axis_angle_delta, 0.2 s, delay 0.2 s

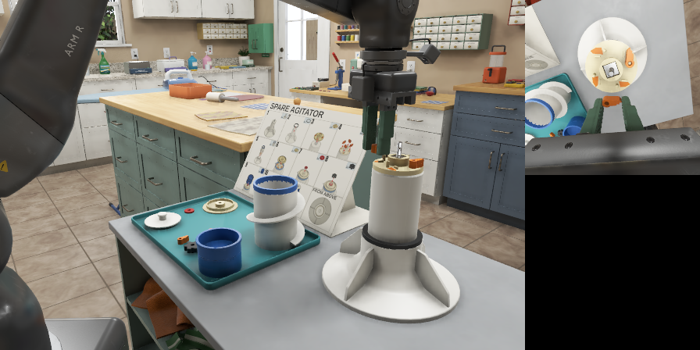R 355 -512 272, 0 0 -100, -93 -38 -1, 27. Base. Camera -296 -319 437, 95 0 -31, -1 -100 -2

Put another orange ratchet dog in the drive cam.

position: -1.0 -2.1 -0.3; rotation: 0.02 0.01 -1.00 3.5; gripper: 2.3
base: 0.0 0.0 0.0
